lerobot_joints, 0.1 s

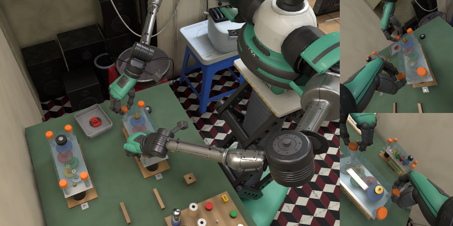R joints 76 60 -94 114 45 -51 54, 488 -165 142, 0 1 -100, 96 27 0, 15, tips 15 35 123, 23 63 125, 6 66 125, -10 40 64, -21 39 58. L joints 93 38 -112 91 106 -32 -28, 505 45 141, 4 0 -100, -33 94 -2, 12, tips 33 -35 122, 20 -70 127, 6 -54 121, -10 -43 56, -22 -42 51. Torso joints 328. Base. Camera 664 626 1085, -26 -58 -77, -91 41 0
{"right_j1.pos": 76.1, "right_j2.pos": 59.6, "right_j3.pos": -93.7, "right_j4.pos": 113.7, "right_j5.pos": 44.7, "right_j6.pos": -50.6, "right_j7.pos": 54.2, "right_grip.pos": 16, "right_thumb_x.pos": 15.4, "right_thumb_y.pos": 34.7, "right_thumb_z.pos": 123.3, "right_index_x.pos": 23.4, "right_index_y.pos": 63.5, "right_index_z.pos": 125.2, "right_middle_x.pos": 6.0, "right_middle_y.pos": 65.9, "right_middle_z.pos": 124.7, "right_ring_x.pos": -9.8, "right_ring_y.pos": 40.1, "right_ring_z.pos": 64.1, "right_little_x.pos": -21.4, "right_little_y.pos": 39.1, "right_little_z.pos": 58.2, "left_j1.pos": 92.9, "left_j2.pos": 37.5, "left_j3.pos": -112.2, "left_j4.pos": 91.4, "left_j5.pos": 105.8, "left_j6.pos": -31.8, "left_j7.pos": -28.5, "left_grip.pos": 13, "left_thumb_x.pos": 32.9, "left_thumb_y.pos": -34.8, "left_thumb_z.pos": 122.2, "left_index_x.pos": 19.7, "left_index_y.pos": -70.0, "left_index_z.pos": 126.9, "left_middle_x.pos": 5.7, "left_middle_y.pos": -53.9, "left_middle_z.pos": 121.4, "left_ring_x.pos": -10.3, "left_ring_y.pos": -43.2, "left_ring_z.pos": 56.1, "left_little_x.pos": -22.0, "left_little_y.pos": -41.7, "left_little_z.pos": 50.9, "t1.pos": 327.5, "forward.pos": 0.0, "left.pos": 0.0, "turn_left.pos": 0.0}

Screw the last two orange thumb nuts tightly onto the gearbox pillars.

{"right_j1.pos": 74.5, "right_j2.pos": 58.4, "right_j3.pos": -92.4, "right_j4.pos": 115.3, "right_j5.pos": 39.0, "right_j6.pos": -57.3, "right_j7.pos": 65.2, "right_grip.pos": 0, "right_thumb_x.pos": 18.4, "right_thumb_y.pos": 62.7, "right_thumb_z.pos": 110.3, "right_index_x.pos": 21.5, "right_index_y.pos": 46.7, "right_index_z.pos": 119.5, "right_middle_x.pos": 5.2, "right_middle_y.pos": 49.9, "right_middle_z.pos": 118.0, "right_ring_x.pos": -9.8, "right_ring_y.pos": 40.1, "right_ring_z.pos": 61.1, "right_little_x.pos": -20.4, "right_little_y.pos": 40.1, "right_little_z.pos": 55.2, "left_j1.pos": 92.6, "left_j2.pos": 37.4, "left_j3.pos": -111.4, "left_j4.pos": 91.1, "left_j5.pos": 107.3, "left_j6.pos": -33.3, "left_j7.pos": -30.1, "left_grip.pos": 0, "left_thumb_x.pos": 17.9, "left_thumb_y.pos": -46.9, "left_thumb_z.pos": 119.1, "left_index_x.pos": 22.6, "left_index_y.pos": -53.0, "left_index_z.pos": 122.9, "left_middle_x.pos": 5.7, "left_middle_y.pos": -54.7, "left_middle_z.pos": 122.5, "left_ring_x.pos": -10.6, "left_ring_y.pos": -43.1, "left_ring_z.pos": 55.7, "left_little_x.pos": -21.5, "left_little_y.pos": -41.6, "left_little_z.pos": 51.2, "t1.pos": 327.6, "forward.pos": -0.2, "left.pos": -0.2, "turn_left.pos": 0.0}
